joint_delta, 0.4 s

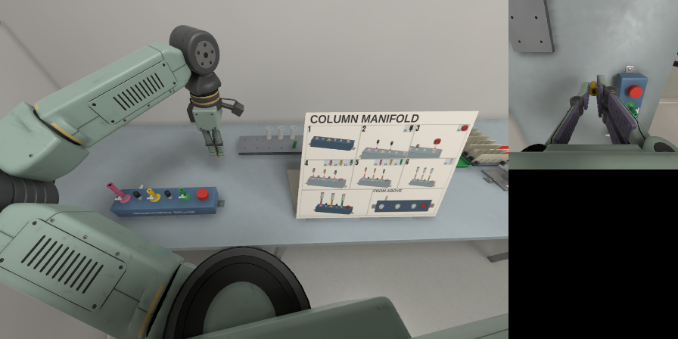R joints -66 107 67 115 65 101 44, 621 29 143, 1 0 -100, -99 16 -1, 11. Torso joints 601. Base. Head -10 50. Camera 232 -14 486, 64 -11 -76, -18 -98 0

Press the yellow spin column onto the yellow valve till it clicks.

R326494475520484518641489 B500500500
